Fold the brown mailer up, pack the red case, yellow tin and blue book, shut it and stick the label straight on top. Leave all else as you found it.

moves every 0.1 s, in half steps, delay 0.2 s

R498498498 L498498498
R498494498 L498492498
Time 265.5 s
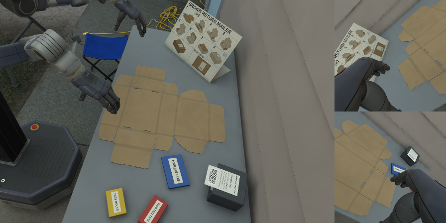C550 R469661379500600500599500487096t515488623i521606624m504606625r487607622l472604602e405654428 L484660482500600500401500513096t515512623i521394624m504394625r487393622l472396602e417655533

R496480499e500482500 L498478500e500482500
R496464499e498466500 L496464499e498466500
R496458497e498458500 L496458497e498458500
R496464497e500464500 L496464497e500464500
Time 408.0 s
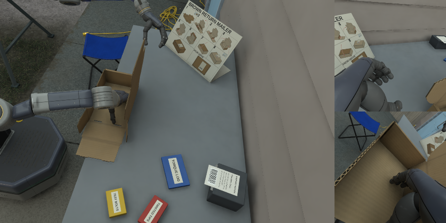C550 R481706407515599500515498599096t516489622i521600626m505607625r488607622l472604603e401654352 L512669478498573432400504508048t515485624i521422625m504421625r488421622l473419609e411649523

L535498451
L528500448
L512502443
L498500441
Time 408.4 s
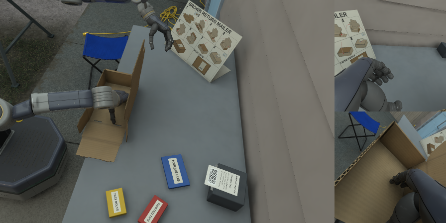C550 R481706407515599500515498599096t516489622i521600626m505607625r488607622l472604603e401654352 L519668470502570429400500497048t515485624i521422625m504421625r488421622l473419609e415646518

L490500441
L487500447
L479502468e494506511
L473500491500502500500
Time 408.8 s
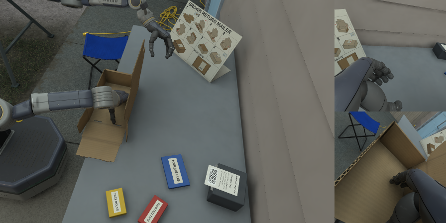C550 R481706407515599500515498599096t516489622i521600626m505607625r488607622l472604603e401654352 L519668457502571429400500497048t515485624i521422625m504421625r488421622l473419609e417646513

L473500505500506500500
L473500503500510500500
L469500501500516500500
L464498498500524500500t499500500
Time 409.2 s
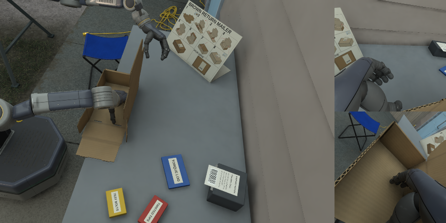C550 R481706407515599500515498599096t516489622i521600626m505607625r488607622l472604603e401654352 L514668455501571429400500499048t515485624i521422625m504421625r488421622l473419609e415648517

L463498493500528500500
L462498485500532500500
L464500475500534500500
L467498468500534500500
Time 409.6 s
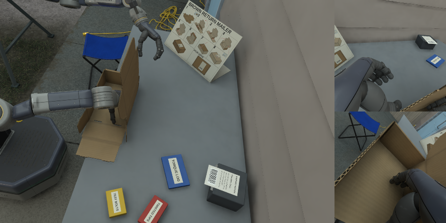C550 R481706407515599500515498599096t516489622i521600626m505607625r488607622l472604603e401654352 L505667454488571430402501518047t514484624i521422625m504421625r488421622l473419609e413650519

L472500464500532502500t502503501
L476500461500530502500t503504501
L483500460500524500500t505505501
Ri502491502 L490500466500518500500t506505501
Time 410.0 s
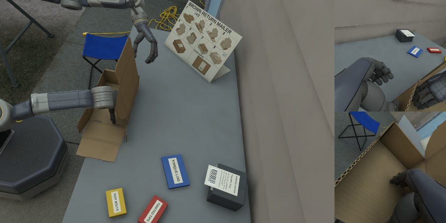C550 R481706407515599500515498599096t516489622i521600626m505607625r488607622l472604603e401654352 L498667449471571435409500541045t511482624i521422625m504421625r488421622l473419609e416649514

L494500479500510502500t507504501
Lt508503501
Lt507502500
Lt507501500
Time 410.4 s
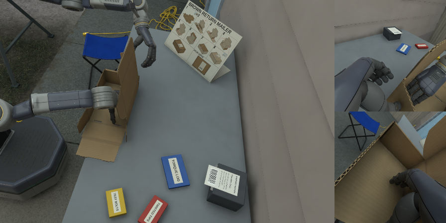C550 R481706407515599500515497599096t516489622i521600626m505607625r488607622l472604603e401654352 L496667444463570439415500552049t513486625i521422625m504421625r488421622l473419609e419646508

Lt506500500
hold
Lt501496500i500504500m500504500r500504500l500503500
L499500496502490500500t499488500i500512500m500512500r500512500l500511500e491506517
